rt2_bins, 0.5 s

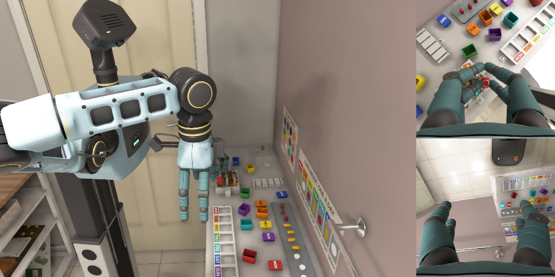R 363 -304 456, 0 0 -100, 0 100 0, 112, tips 19 -66 131, 19 66 131, -19 66 131, -19 -66 131. L 337 272 123, 45 -36 -82, -61 -80 1, 0, tips 18 4 131, 19 -9 131, -19 -12 131, -19 13 131. Base. Camera 467 -770 831, -15 87 -46, 99 14 -5

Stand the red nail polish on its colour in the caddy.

0 129 128 128 128 128 128 0 128 128 128 128 128 128 128 128 128 128 128 128 128 130 126 128 128 128 255 128 128 128 128 128 128 128 128 128 128 128 128 128 128 128
